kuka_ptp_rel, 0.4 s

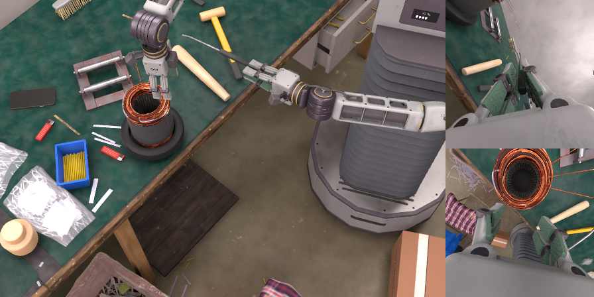R joints 22 104 -30 88 106 -83 74, 431 -691 275, 0 4 -100, -99 -12 0, 69. L joints 47 -15 -81 72 -68 30 -159, 290 -477 224, -34 -93 -13, -4 -13 99, 12. Torso joints 384. Camera 1294 -199 1641, -45 -18 -87, -29 96 -4

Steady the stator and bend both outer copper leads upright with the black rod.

R: PTP_REL {A1 -1.94, A2 -15.72, A3 14.76, A4 -8.99, A5 -16.70, A6 -10.99, A7 -5.67}
L: GRIP(0.4)
